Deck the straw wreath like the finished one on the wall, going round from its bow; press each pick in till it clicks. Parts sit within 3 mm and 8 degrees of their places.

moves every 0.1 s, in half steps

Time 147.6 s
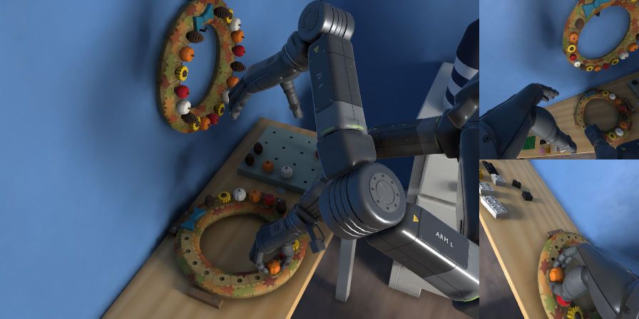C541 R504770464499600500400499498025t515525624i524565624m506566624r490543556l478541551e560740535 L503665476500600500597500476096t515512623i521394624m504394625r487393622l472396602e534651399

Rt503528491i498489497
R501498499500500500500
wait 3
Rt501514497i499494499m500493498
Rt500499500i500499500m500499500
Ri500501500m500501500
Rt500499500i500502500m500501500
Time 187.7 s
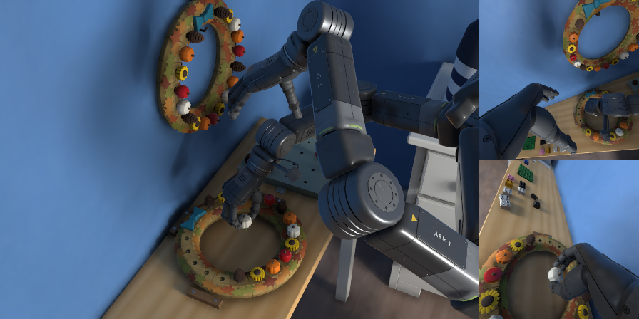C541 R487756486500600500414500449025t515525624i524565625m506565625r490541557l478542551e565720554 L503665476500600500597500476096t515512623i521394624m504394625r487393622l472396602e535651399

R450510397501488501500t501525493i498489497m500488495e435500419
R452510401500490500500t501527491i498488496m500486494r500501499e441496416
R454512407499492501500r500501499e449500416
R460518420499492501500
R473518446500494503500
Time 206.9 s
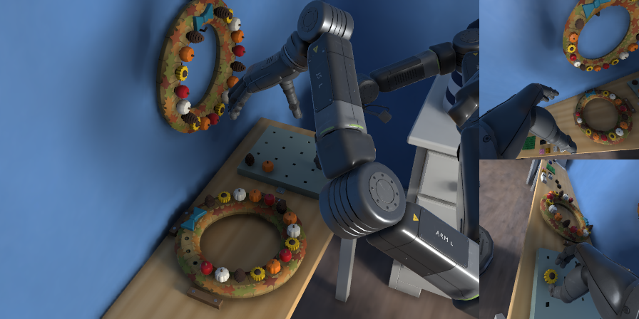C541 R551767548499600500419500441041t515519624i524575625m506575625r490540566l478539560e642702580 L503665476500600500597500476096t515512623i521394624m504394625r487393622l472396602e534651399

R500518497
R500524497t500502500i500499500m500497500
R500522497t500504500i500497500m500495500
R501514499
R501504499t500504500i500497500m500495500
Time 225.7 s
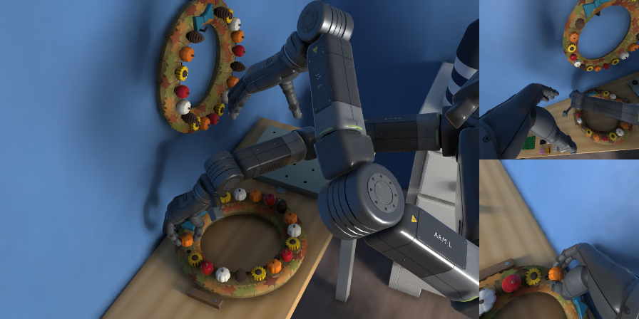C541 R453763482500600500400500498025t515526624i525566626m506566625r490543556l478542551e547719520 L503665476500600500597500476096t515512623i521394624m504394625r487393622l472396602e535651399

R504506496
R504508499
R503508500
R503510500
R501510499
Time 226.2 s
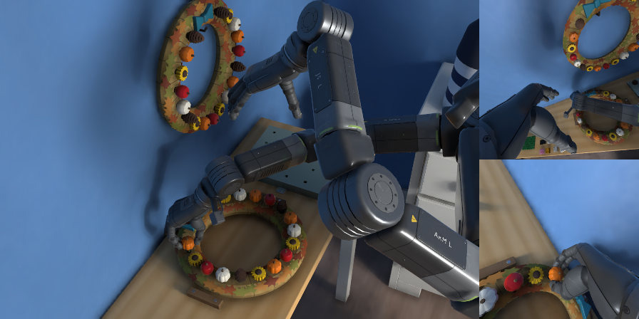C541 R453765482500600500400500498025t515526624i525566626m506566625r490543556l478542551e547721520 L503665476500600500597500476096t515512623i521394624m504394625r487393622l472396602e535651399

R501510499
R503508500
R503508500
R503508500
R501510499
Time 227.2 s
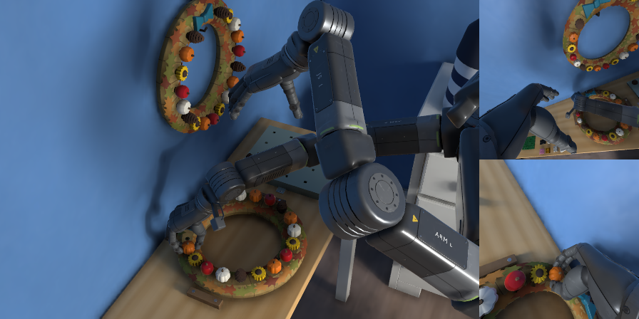C541 R453770482500600500400500498025t515526624i524566625m506566625r490543556l478542551e547723519 L503665476500600500597500476096t515512623i521394624m504394625r487393622l472396602e535651399

R501498499500500500500
hold
hold
hold
hold
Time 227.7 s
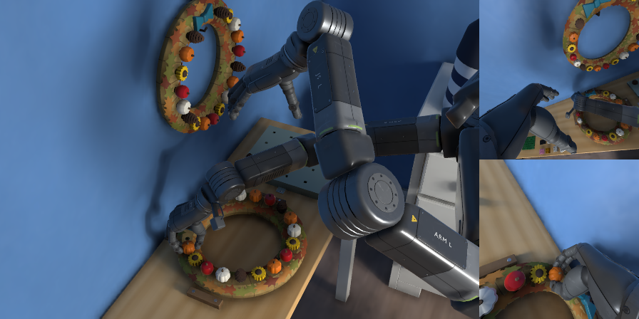C541 R453770482500600500400500498025t515526624i525566626m506566625r490543556l478542551e547723519 L503665476500600500597500476096t515512623i521394624m504394625r487393622l472396602e534651399

hold
R503500497t504525492i497487496m500488495
Rt502511497i499494498m500494498
Rt500499500i501500500m500500501
Rt500499500i501501500m500501500
Rt500499500i500502500m500502500
Rt500499500i499502500m500502499
Rt500498500i500503500m500503500
Rt500498500i500502500
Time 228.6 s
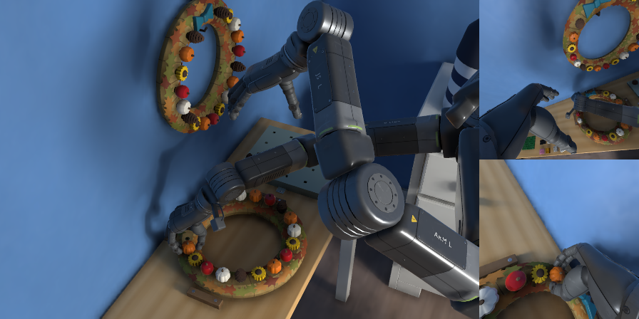C541 R453770482500600500400500498031t515523624i524569626m506570625r490543556l478542551e547723519 L503665476500600500597500476096t515512623i521394624m504394625r487393622l472396602e535651399

Rm500502500
R503488500t500495500i500506500m500505500r500499502l500500502
R503474500i499505500r500498506l500499503
R507466507r500498504l501497504
R510464518t500502500i499499500m500499500r500498508l501498507
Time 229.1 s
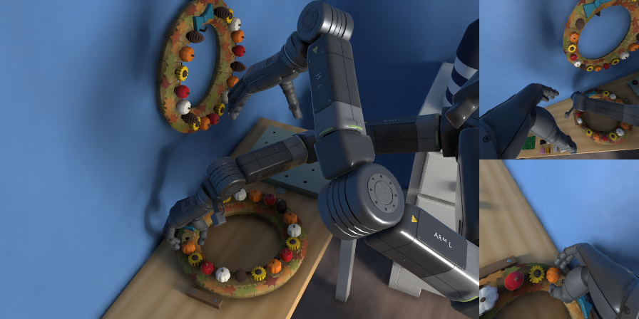C541 R454765483500600500400500498042t515518624i524575626m506575625r490541560l479540555e547722521 L503665476500600500597500476096t515512623i521394624m504394625r487393622l472396602e535651399

R522468542t501505500i500497500
R536476567t500501500i500499500m500499500l500500504
R546484588t500500501m500499500
R550488595t500499500i500500499e546502588
R553490598i500499500
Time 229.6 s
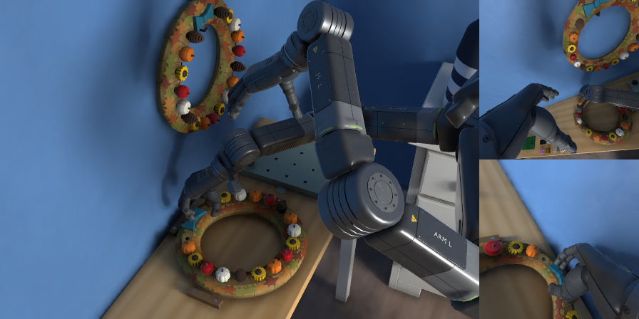C541 R463760503499600500400499498038t515520625i524573625m506573625r490540566l479539560e555722539 L503665476500600500597500476096t515512623i521394624m504394625r487393622l472396602e535651399

R553492598
R551494596
R550492598
R550492598
R551492596e561492556
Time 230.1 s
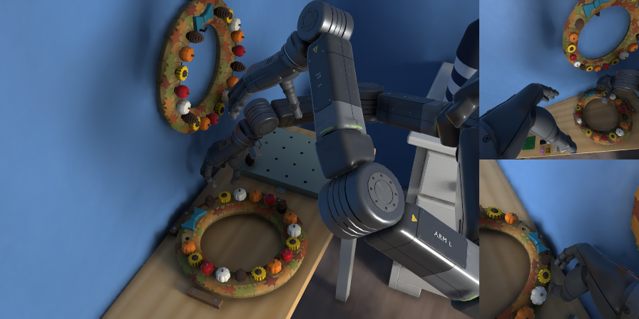C541 R476759530499600500400499498037t515521624i524572626m506573625r490540566l479539560e571723558 L503665476500600500597500476096t515512623i521394624m504394625r487393622l472396602e535651399

R551492596e562488552
R550492595
R551496596
R550502595
R544512585
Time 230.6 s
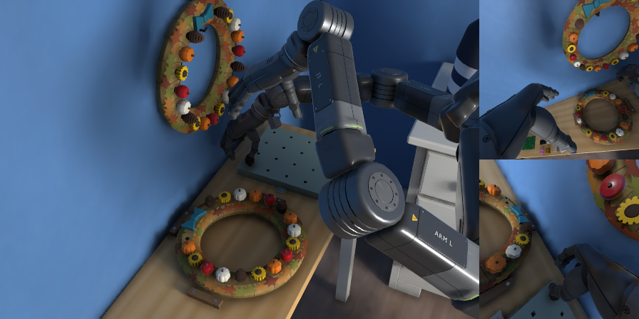C541 R489759556500600500400500498037t515521624i524572626m506573625r490540566l479539560e588721571 L503665476500600500597500476096t515512623i521394624m504394625r487393622l472396602e534651399

R537526569
R525532542
R510530518
R503518503
R501506499
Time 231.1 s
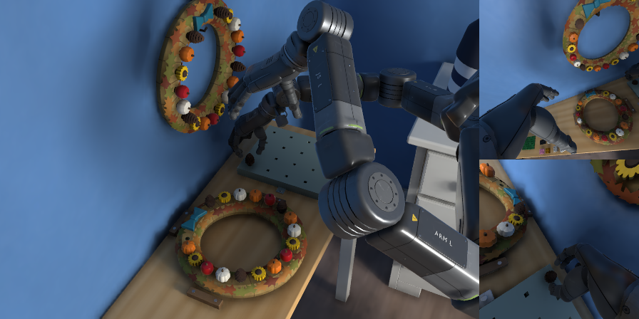C541 R493766564500600500400500498037t515521624i524572626m506573625r490540566l479539560e595723573 L503665476500600500597500476096t515512623i521394624m504394625r487393622l472396602e534651399

hold
hold
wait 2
R500496497
R500496494
hold
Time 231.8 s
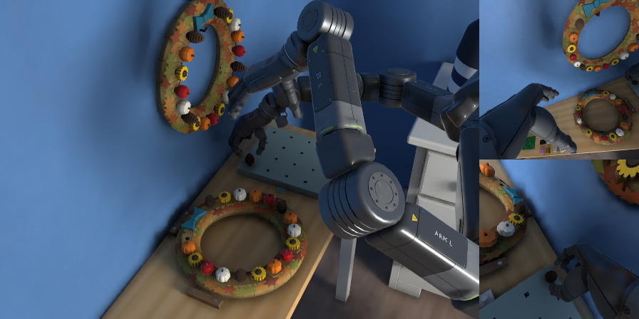C541 R493766564500600500400500498037t515521624i524572626m506573625r490540566l479539560e595723573 L503665476500600500597500476096t515512623i521394624m504394625r487393622l472396602e534651399

hold
hold
R501502499
R501510499
R501518499
R501524499t500502500i500496500m501497500
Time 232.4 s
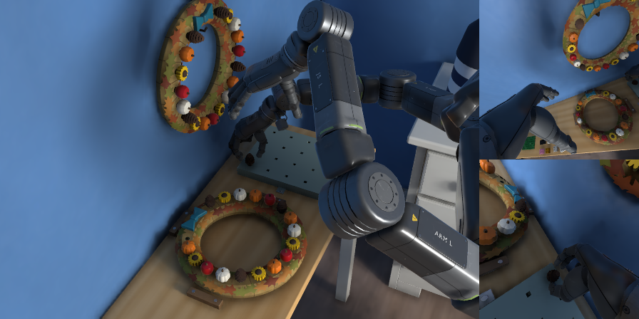C541 R493769564500600500400500498037t515521624i524572626m506573625r490540566l479539560e595724573 L503665476500600500597500476096t515512623i521394624m504394625r487393622l472396602e534651399

R501520499t500504500i500494500m501495500
R500514497t500504500i500494500m500495500
Rt500504500i500494500m500495500
Rt500504500i500494500m500495500
R501496499500500500500i500494500m500495500
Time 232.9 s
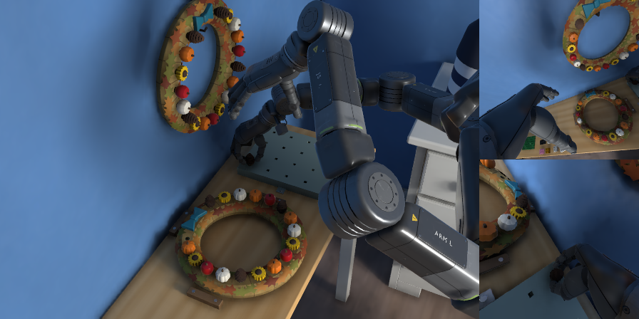C541 R493772564500600500400500498025t515525624i524564626m507565625r490540566l479539560e595726573 L503665476500600500597500476096t515512623i521394624m504394625r487393622l472396602e534651399

R501494499t500499500i500499499m500495500
R501484499t500505499i499496499m500498499
R502468496t502517496i498492497m499494497r500500498l500500498
R500446492t503528491i498487496m499490495r500500497l501500497e494476505
R497432481t503529490i498486495m499488495
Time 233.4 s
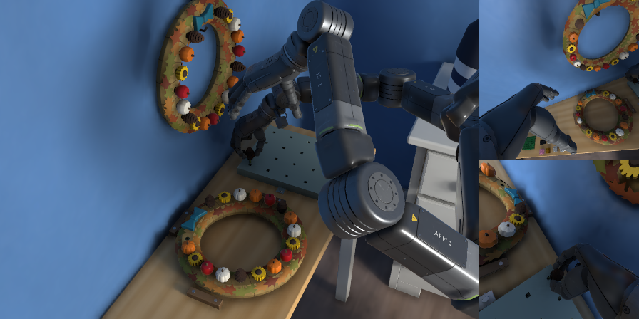C541 R493765563500600500400500498021t515527624i524562625m506564625r490540564l479539558e594723573 L503665476500600500597500476096t515512623i521394624m504394625r487393622l472396602e534651399

R491432457t503528490i498485495m500487495r500500497l501501497
R484444428r500500497
R478460407m500487494l500500498
R474472397r500500497l500500498
R470482392
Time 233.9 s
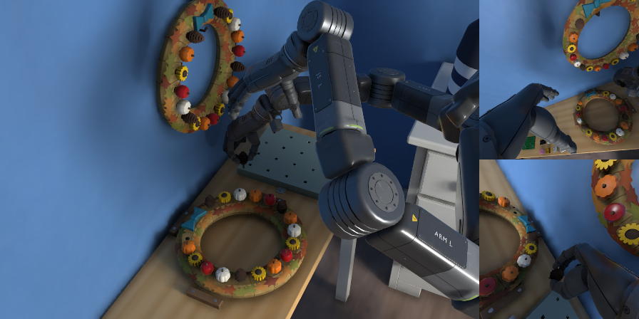C541 R488754542500600500400500498020t515527624i524562626m507564625r490540560l479540554e586721570 L503665476500600500597500476096t515512623i521394624m504394625r487393622l472396602e534651399

R466484393r500501497l500501498e437496463
R459488397
R450486402
R443488406r499501499l500501498
R433486410
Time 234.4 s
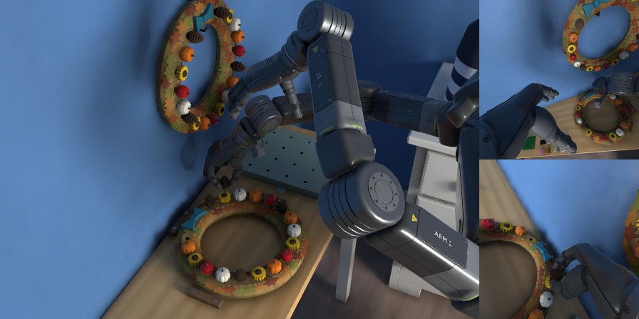C541 R475751516500600500400500498020t515527624i524562626m507564625r490541557l478541552e568720556 L503665476500600500597500476096t515512623i521394624m504394625r487393622l472396602e535651399

R428490417
R426492421r500501499
R425502425e437480409
R427514431
R445532447
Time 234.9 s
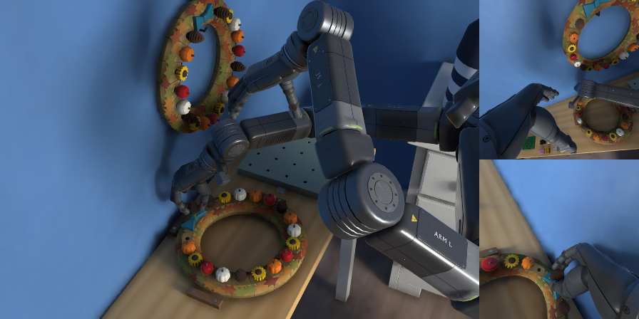C541 R455752496501600500400501498020t515527624i524562626m507564625r490542556l478542551e551716533 L503665476500600500597500476096t515512623i521394624m504394625r487393622l472396602e535651399

R461546462
R481548482
R493534493
R500518500
hold
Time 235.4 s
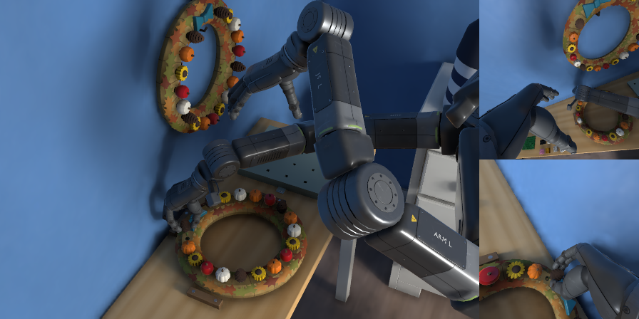C541 R451762492500600500400500498020t515527624i524562626m507564625r490542556l478542551e548719524 L503665476500600500597500476096t515512623i521394624m504394625r487393622l472396602e535651399

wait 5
R503496500
hold
hold
R503498500
hold
R501500499
R502502496
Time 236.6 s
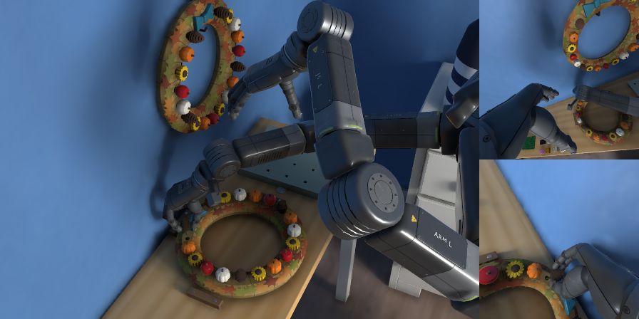C541 R451762493500600500400500498020t515527624i524562626m507564625r490542556l478542551e548719525 L503665476500600500597500476096t515512623i521394624m504394625r487393622l472396602e535651399

R503506495
R503510497
R501510499
R503510500
R503510500
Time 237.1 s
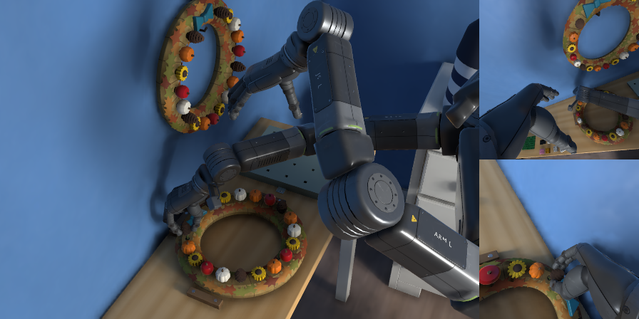C541 R451764492500600500400500498020t515527624i524562626m507564625r490542556l478542551e548721524 L503665476500600500597500476096t515512623i521394624m504394625r487393622l472396602e535651399

R503510500
R501508499
R501510499
R503510500
R503508500
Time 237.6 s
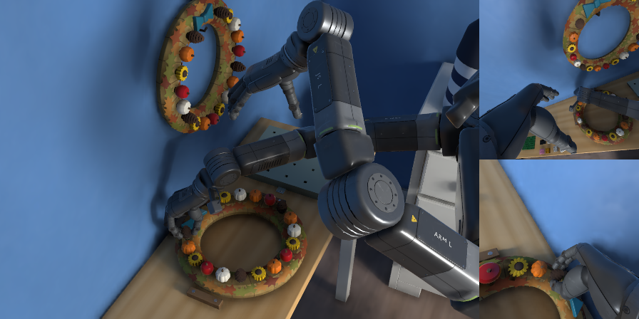C541 R451768492500600500400500498020t515527624i524562626m507564625r490542556l478542551e548722524 L503665476500600500597500476096t515512623i521394624m504394625r487393622l472396602e535651399

R503508500
R504510499
R503510497
R503514500
R504518499
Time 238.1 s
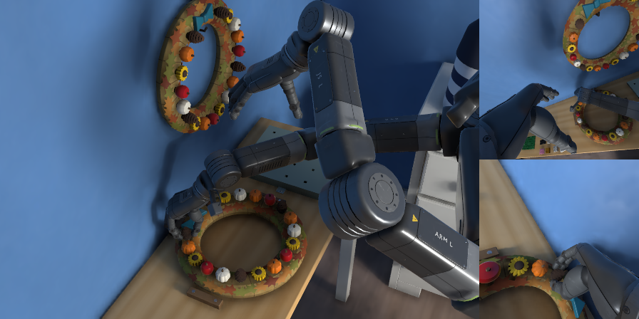C541 R451769492499600500400499498020t515528624i524562625m507564625r490542556l478542551e549723523 L503665476500600500597500476096t515512623i521394624m504394625r487393622l472396602e534651399

R504522499
R501498499
hold
hold
hold
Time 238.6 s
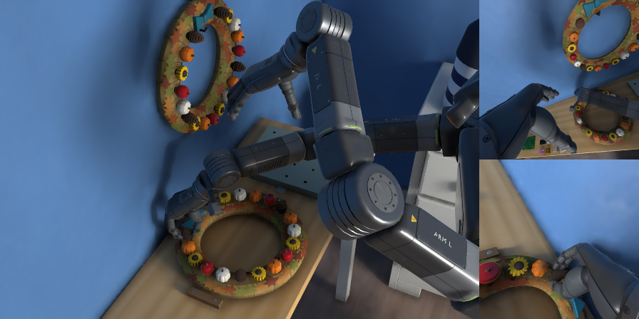C541 R451769492500600500400500498020t515527624i524561625m506564625r490542556l478542551e548723523 L503665476500600500597500476096t515512623i521394624m504394625r487393622l472396602e534651399

hold
hold
R504500499t502520494i498490497m499491497r500501500
Rt501506499i499497499m500497499r500501500
Rt500499500i500501500m500501500r500499500
Rt500499500i500501500r500499500
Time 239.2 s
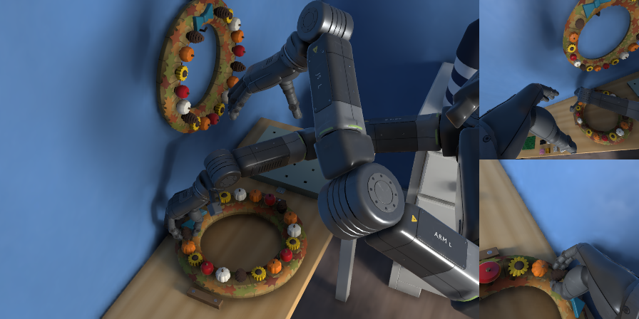C541 R451769492500600500400500498023t515526624i524563626m506565625r490542556l478542551e549723523 L503665476500600500597500476096t515512623i521394624m504394625r487393622l472396602e535651399

Rt500498500i500501500m500502500
Rt500498500i500502500m500502500
Rt500495500i500507500m500505500r500500502l500499501
Rt500498500i499508499m500505500r500500504l500499504
Ri499505499m500503500r500499503l500499503
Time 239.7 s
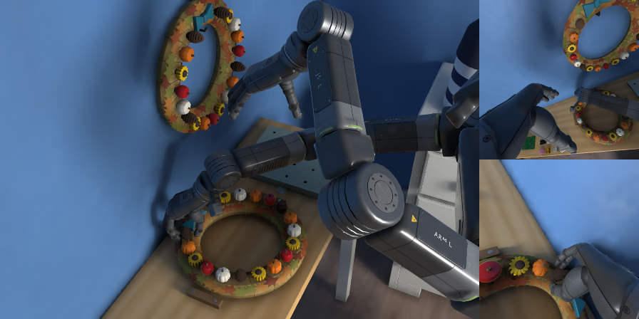C541 R451769492500600500400500498032t514522624i524569626m506570625r490542558l478541552e549723523 L503665476500600500597500476096t515512623i521394624m504394625r487393622l472396602e535651399

Rt501501500m500500501r500499506l501499505
R503494500t501498500i500502500m500502500l500500503
R504484499r500499504l500500503
R506468497r500500502l500500502
R507446496r500500502
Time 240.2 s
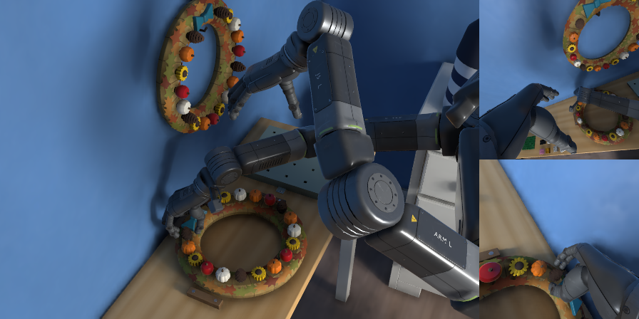C541 R452765492500600500400500498037t515521624i524573625m506573625r490540565l478540558e549722524 L503665476500600500597500476096t515512623i521394624m504394625r487393622l472396602e535651399

R514428498
R532424509l501500501
R550434525t500496500i500504500m500504500
R566448540t500491500i500510500m500509500e534490574
R579460550t500486500i500515500m500514500l500499501e546496585
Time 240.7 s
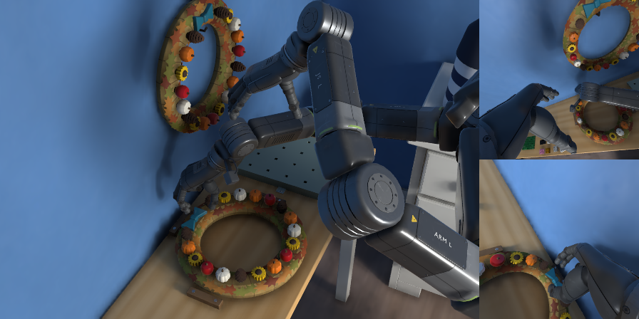C541 R463749498499600500400499498049t515515624i524579625m506579625r490540566l479540559e553718536 L503665476500600500597500476096t515512623i521394624m504394625r487393622l472396602e535651399

R586470557t500488500
R587478559
R587480559
R589480557m500501500
R589480557
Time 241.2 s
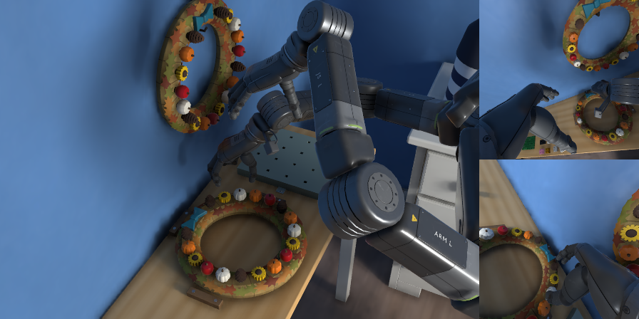C541 R486743514499600500400499498068t515505624i524588625m506588625r490540566l479539560e569719558 L503665476500600500597500476096t515512623i521394624m504394625r487393622l472396602e535651399

R587480559
R581484554e573490555
R570484545
R551488530
R532492517
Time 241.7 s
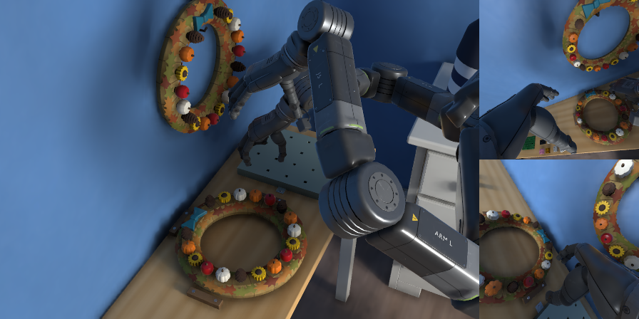C541 R503739526499600500400499498068t515505624i524588625m506588625r490540566l479539560e586717571 L503665476500600500597500476096t515512623i521394624m504394625r487393622l472396602e534651399

R514494506
hold
hold
hold
R501498499
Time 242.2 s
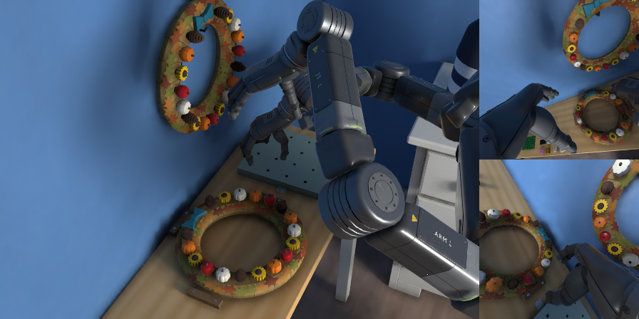C541 R504739527500600500400500498068t515505624i524588625m506588625r490540566l479539560e588717572 L503665476500600500597500476096t515512623i521394624m504394625r487393622l472396602e534651399

hold
hold
hold
hold
hold
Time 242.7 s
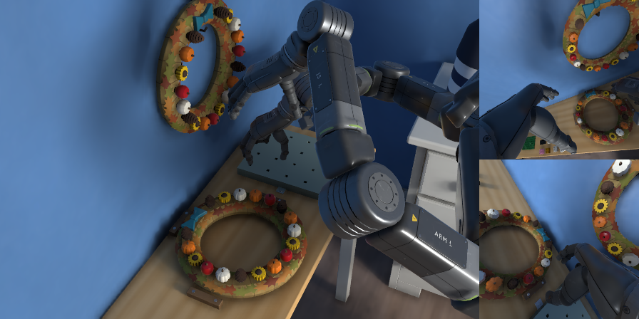C541 R504739527500600500400500498068t515505624i524588625m506588625r490540566l479539560e588717572 L503665476500600500597500476096t515512623i521394624m504394625r487393622l472396602e534651399

done
